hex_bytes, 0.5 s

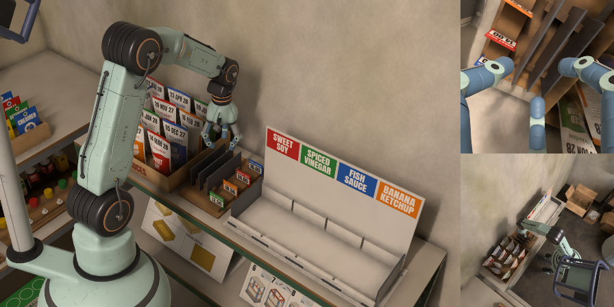R -30 973 1218, 0 100 -1, -78 1 62, 50, tips 0 -35 147, 28 16 147, -28 16 147. Base. Camera 1146, 0 64 77, 100 1 0

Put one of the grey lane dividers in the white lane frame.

7EB7F3A25800800800AD88008218028248118077DC811807800800800
